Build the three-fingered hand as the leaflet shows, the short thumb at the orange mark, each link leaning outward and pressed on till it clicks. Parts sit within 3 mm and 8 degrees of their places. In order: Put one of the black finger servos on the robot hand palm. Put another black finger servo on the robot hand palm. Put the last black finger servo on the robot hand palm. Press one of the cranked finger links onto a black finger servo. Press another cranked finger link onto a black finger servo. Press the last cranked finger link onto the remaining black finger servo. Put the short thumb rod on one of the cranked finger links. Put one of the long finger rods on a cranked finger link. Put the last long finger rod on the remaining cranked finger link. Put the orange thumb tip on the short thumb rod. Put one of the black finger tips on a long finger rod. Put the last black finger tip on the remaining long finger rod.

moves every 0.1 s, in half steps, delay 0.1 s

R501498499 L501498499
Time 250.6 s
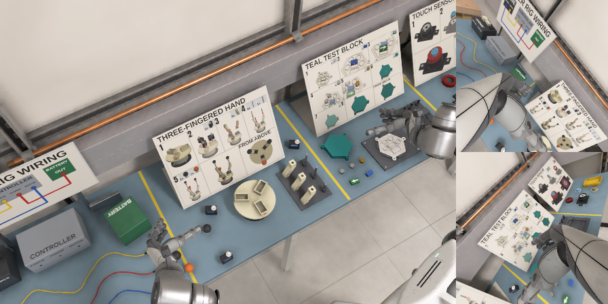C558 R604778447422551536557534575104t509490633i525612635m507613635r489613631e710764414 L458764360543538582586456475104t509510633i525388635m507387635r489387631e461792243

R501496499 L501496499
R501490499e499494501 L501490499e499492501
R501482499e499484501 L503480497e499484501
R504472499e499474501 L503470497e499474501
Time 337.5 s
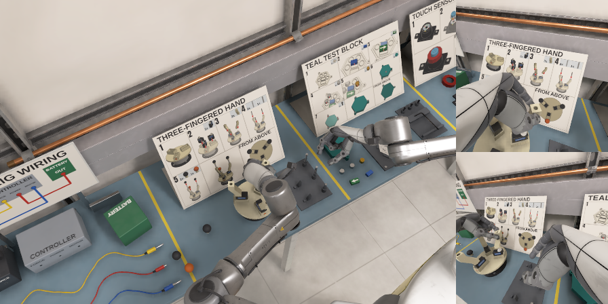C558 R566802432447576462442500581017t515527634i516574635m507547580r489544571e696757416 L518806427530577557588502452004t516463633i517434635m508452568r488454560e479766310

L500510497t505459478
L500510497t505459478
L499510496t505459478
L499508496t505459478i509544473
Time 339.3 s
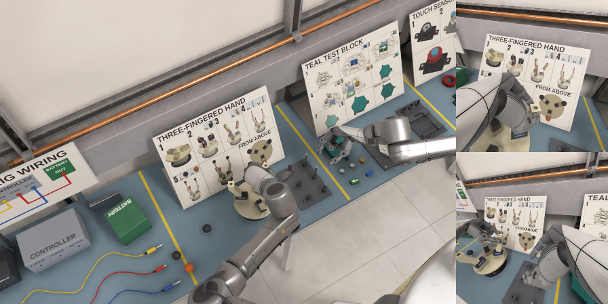C558 R566802432447576462442500581017t515527634i516574635m507547580r489544571e696757416 L518810427530577557588502452004t516463633i517434635m507451568r488454560e481769309

L500504494t504460479
L499508493t504460479i509545473
L497512494t504460479
L496516493t504461479
L496518493t504461479
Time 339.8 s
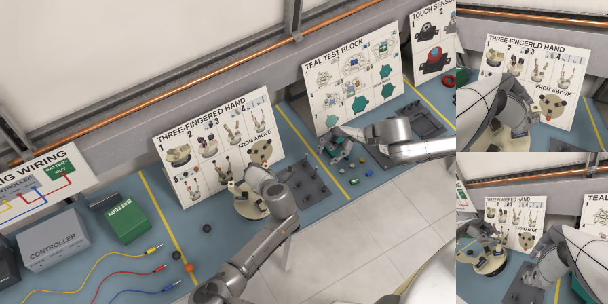C558 R567802431447576462442500581017t515527634i516574635m507547580r489544571e696757416 L518810427530576557588502452004t516463633i517434635m507451568r488454560e481769309

L494520492t504461480
Lt505459478i508544474
Lt505459478
L496518493t505460478
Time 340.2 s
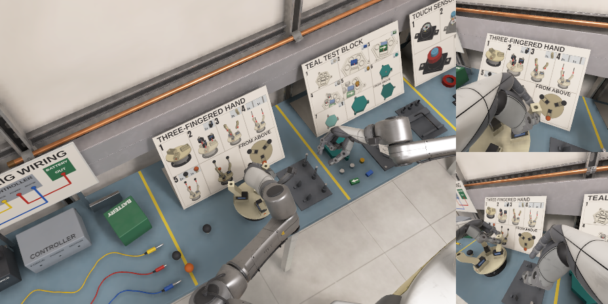C558 R567802431447576462442500581017t515527634i516574635m507547580r489544571e695757416 L518811426530576558587502452004t517462633i518433635m507451568r488454560e481770308

Lt505460478
Lt503474489i504529487
Lt500496499i500506499
L496516493t500501500i500499500
L496514493
L496502493t500500499i500499500
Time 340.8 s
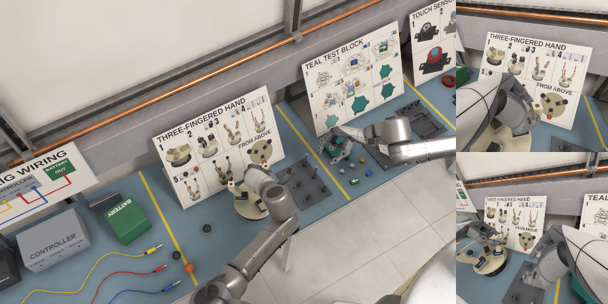C558 R566802432447576462442500581017t515527634i516574635m507547580r489544571e695757416 L518813426530576557588502452007t516465633i518432636m507451568r488454560e481770308

L496490490
L493482482t500503500i500497500
L486470469t499508500i499494499m500501505r500502504
L491464460500504500500t499508501i499494499m500501506r501503507e471476472
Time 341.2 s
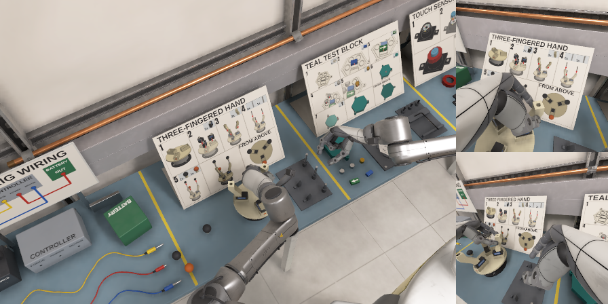C558 R566802432447576462442500581017t515527634i516574635m507547580r489544571e696757416 L516811424530577557588502452010t516466633i518429636m507451568r488454560e480770306

L516468455500512500500t499505501i499497500m500500506r501503507e473474476
L549484461497522500500i499501500m500500506r501501506
L579508476497528500500m500500502r500500505
L596528490497532500500m500500502
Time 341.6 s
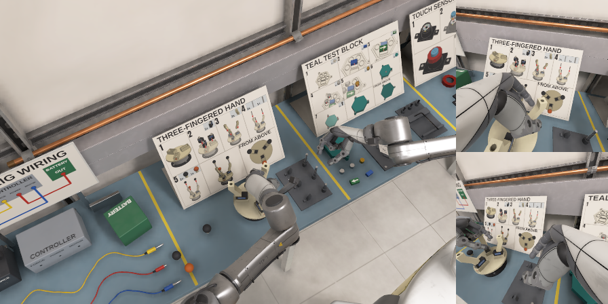C558 R566802431447576462442500581017t515527634i516574635m507547580r489544571e696757416 L524807415536577552581502441018t515473634i517426635m507452576r490457569e476766302

L602540499497534500500m500500502e523516528
L598546503497532500500e524514535
L593550507497532500500m500500502e529516539
L585556508497532500500m500500502e532518536
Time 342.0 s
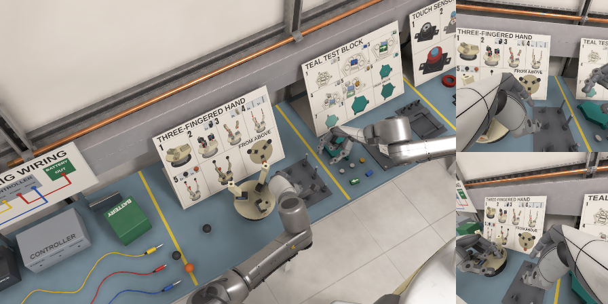C558 R566802432447576462442500581017t515527634i516574635m507547580r489544571e696757416 L542815416545578542568501426017t515473634i516426635m507452578r489457571e480769306

L574554508497528500500e531516534
L559552508497524500500
L543546508499520501500m500500501
L528540508500514500500
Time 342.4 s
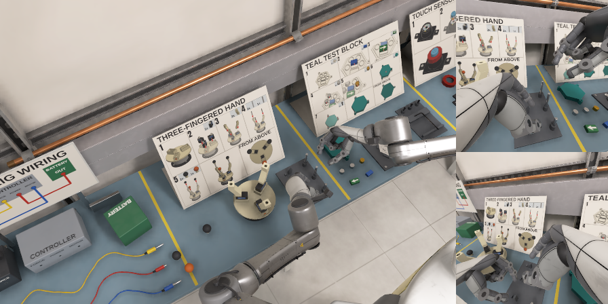C558 R566802432447576462442500581017t515527634i516574635m507547580r489544571e695757416 L557826417552579531552499415017t515473634i516426635m507453579r489457571e486773313

L518530507500508500500
L513518504
L506506500
hold
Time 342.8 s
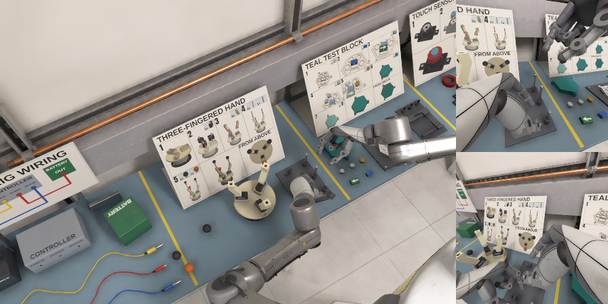C558 R566802432447576462442500581017t515527634i516574635m507547580r489544571e695757416 L561832419553580528548499412017t515473634i516426635m507453580r489457571e490776315

L500498497
hold
L503500500t500498500i500502500
L511504506501502499500t501496500i500504500
L520508511e517506517
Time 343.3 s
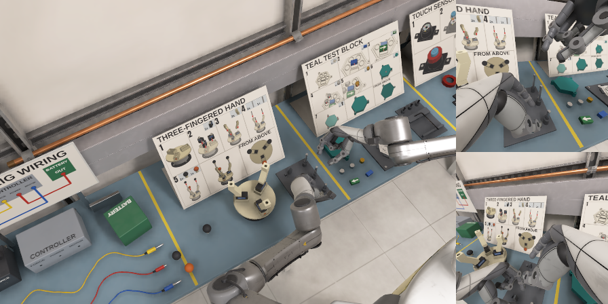C558 R566802432447576462442500581017t515527634i516574635m507547580r489544571e696757416 L562832419553580528548499412016t515472634i517427635m507453580r489457571e491776315

L526514514t500499500i500501500e526510520
L528516514t501488497i502512497m500500499r500500499e530514518
L524518510t500500501i500501500m500500501r500500501e530516512
L517516505t500496499i500504499m500501500r500499500e521512510
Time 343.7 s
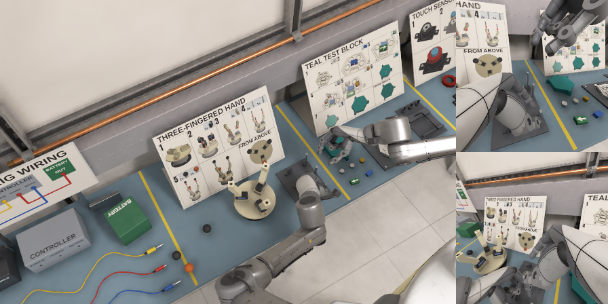C558 R566802432447576462442500581017t515527634i516574635m507547580r489544571e696757416 L567835422554579528547499412005t516465633i518435634m507453579r489457571e496778318

L510510504t500488496i501511496m500500497r500499498e516508507
L507506501t500502501i499497501m499500500r500501500e510506504
Li499494502m500500501r500501501e506502503
Lt498510503i498490503
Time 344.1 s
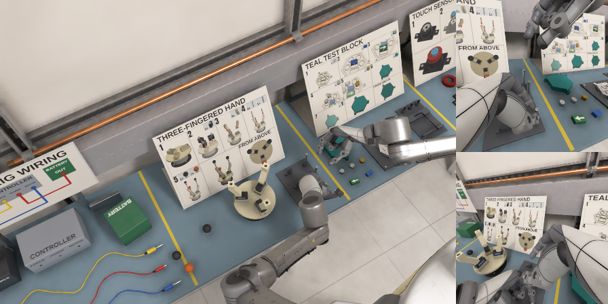C558 R566802432447576462442500581017t515527634i516574635m507547580r489544571e695757416 L569838423554579528547499412005t516464634i517434635m506453580r489457571e499780319

Lt499504501i499496501
Lt500501500i500499500
Lt501494500i500503500
Lt501493500i500505500
Li500505500
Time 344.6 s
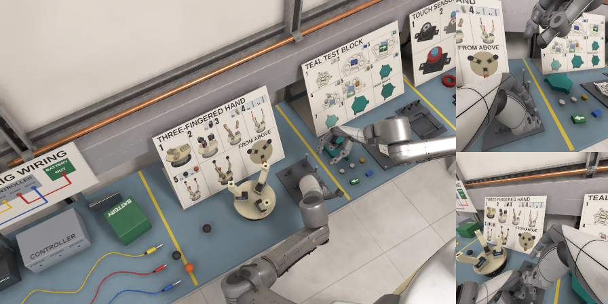C558 R566802432447576462442500581017t515527634i516574635m507547580r489544571e695757416 L569838424554579528547499412009t516467635i517431635m507453580r489457572e499780319

Lt501494500i501506500
Lt501495500i501505500
Lt501495500i501505500
Lt500498499i500502499
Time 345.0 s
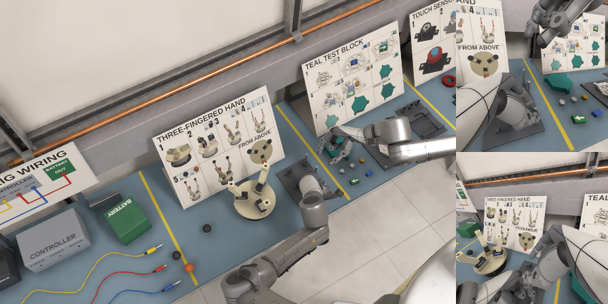C558 R566802432447576462442500581017t515527634i516574635m507547580r489544571e695757416 L569838424554579528547499412000t517460635i517438636m507453580r489457572e499780319

Lt501494498i501506498m500500499r500500499
Lt501489496i501511496m500500496r500500497
Lt501486495i502513495
L500496497t501487495m500500496r500500497
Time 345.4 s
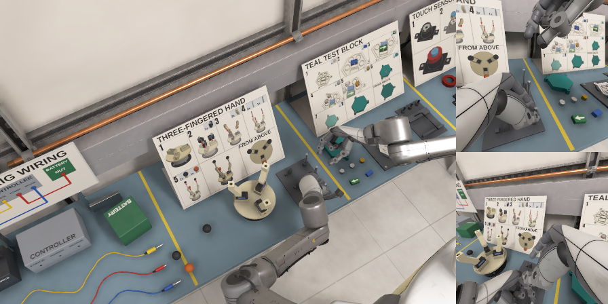C558 R566802432447576462442500581017t515527634i516574635m507547580r489544571e695757416 L569838424554579528547499412000t517459635i517439636m507453579r489457570e499780319

L500490497t501487495m500500497r500500497
L500478497t501487496m500500497r500500497
L500462497t501487496m500500497r500500497e485480510
L494444494501498499500t501487496m500500497r500499497e473470510
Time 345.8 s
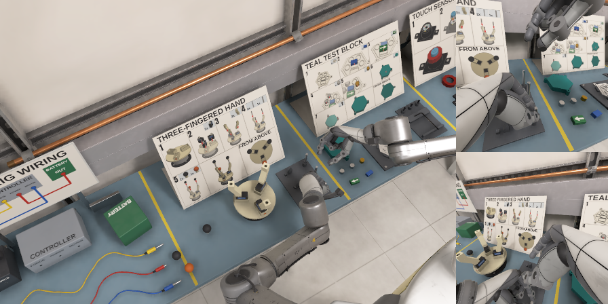C558 R566802432447576462442500581017t515527634i516574635m507547580r489544571e695757416 L569836423554579528547499412000t517458634i517440635m507453574r489457566e499780319

L477430486501496499500t501487496m500500497r500499497e459464502
L460424475500492500500t501487496m500500497r500499497e449460489
L444424465500490500500t501487496m500500497e442458477
L433426460500490500500t501487495m500499497r500499498e439456465
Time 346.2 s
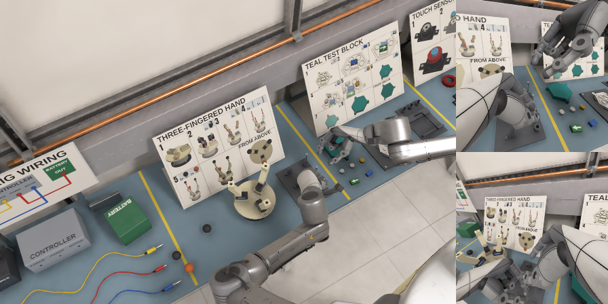C558 R566802432447576462442500581017t515527634i516574635m507547580r489544571e695757416 L565823421553579531550500413000t517458634i517440635m507453571r489456563e491773319

L426430456500490500500t501487495e437454455
L423434453500490500500t501487495r500498499e439452451
L423438453500490500500t501487496e441450448
L422440454500490500500t501487496e446450444
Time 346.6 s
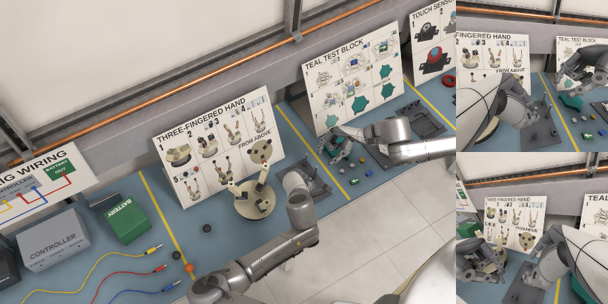C558 R566802432447576462442500581017t515527634i516574635m507547580r489544571e696757416 L550809413551579535557500418000t517458634i517439635m507452568r489455561e478764310

L419442454500490500500t501487496e448446441
L419444451500490500500t501487496e453446437
L419450451500490500500t501487496e457444435
L423458453500490500500t501487496
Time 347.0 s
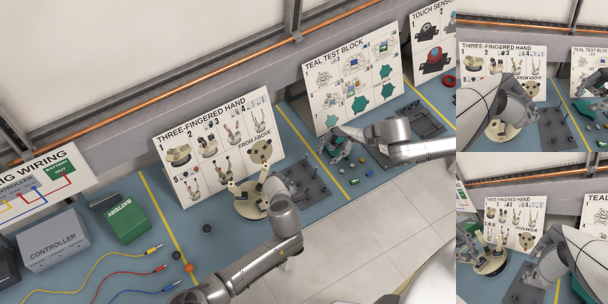C558 R566802432447576462442500581017t515527634i516574635m507547580r489544571e696757416 L534797404548579539563500422000t517458634i517439635m507452568r489453561e468754298

L430468460499492501500t501487495
L444482465499494501500t501487495
L460500475500494500500t501487495
L476516485t501487496i502513496
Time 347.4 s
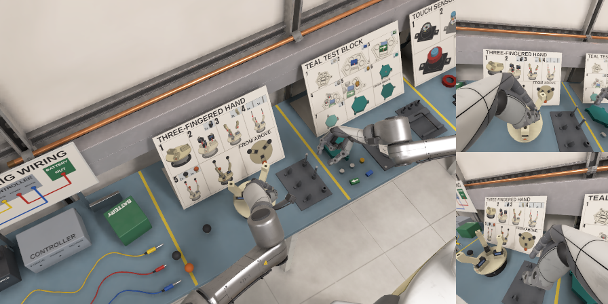C558 R566802431447576462442500581017t515527634i516574635m507547580r489544571e696757416 L520791396545579541567500426000t517458634i517439635m507452568r489453561e462745285

L490520493t501487496
L497514497t501487496
Lt501487495
Lt501487495
